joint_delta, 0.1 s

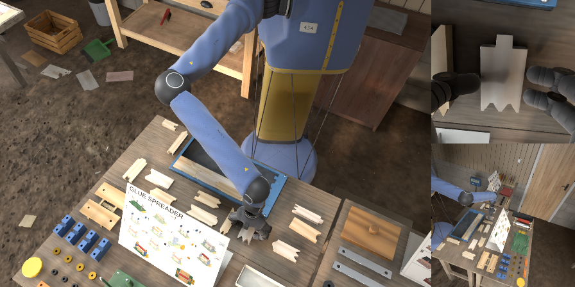R joints 86 37 -109 86 -69 -2 73, 819 -270 22, -1 0 -100, 41 91 -1, 51, tips 0 -38 161, 15 36 162, -15 36 162. Torso joints 781. Base. Camera 1330 -368 1326, -58 -3 -81, -4 100 -1

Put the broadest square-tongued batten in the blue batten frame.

R498500500500502498500499t500500500i500500500m500500500 B500500500
